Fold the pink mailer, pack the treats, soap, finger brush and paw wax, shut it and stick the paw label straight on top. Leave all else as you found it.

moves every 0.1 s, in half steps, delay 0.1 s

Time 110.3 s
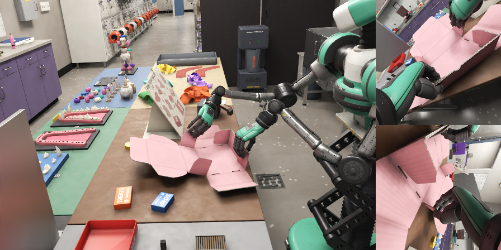C524 R497654575429571494508500400000t515538624i521553625m504553626r487550622l472550610e607628615 L544655528493600500600507507003t516460623i520440623m504444625r488444622l473442609e626645475

Rt502521491i499490496
Rr501496498
Rr501495498
hold
Rt502519493i500492497m500493497r501496498
Rt501509497i500496499m500497499r501498499
Rt500499500i500501500m500501500r500501500
R497500500l500501500
Rt500499500i500502500m500502500r500502500l500502500
Rt500499500i500502500m500502500r500503500l500504500
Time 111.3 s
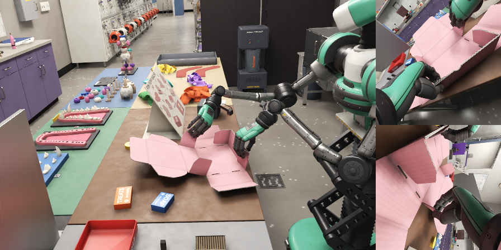C524 R497654575429571494508500400001t516537624i520554625m505553626r487550622l472550610e607628615 L544655528493600500600507507003t516460623i520440623m504444625r488444622l473442609e626645475

Rt500497500i500504500m500504500r500504500l500505500
Rt499493500i500507500m500509500r500508499l500510500
Rt499495500i500507500r500508499l500512500
Rr500509500l500508500 Lt500469484i501511496
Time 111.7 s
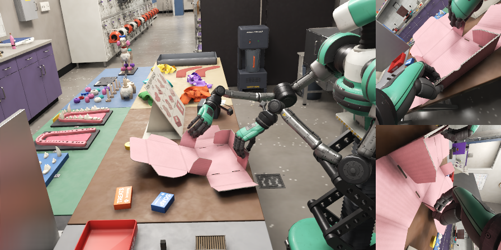C524 R497654575429571494508500400009t515534624i520558625m505558626r487555622l472555609e607628615 L544655528493600500600507507003t516460623i520440623m504444625r488444622l473442609e626645475

Rl500506500
Rm499501499
hold
R494502495500498500500
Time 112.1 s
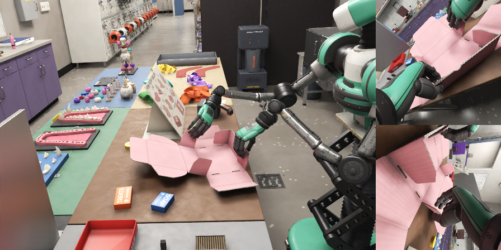C524 R497654575429571494508500400017t515530624i520563625m505563626r487563622l472565609e607628615 L544655528493600500600507507003t516460623i521440623m504444625r488444622l473442609e626645475

R487502490500494500500
R482500487500492500500
R482502484500490500500
R481502485500490500500
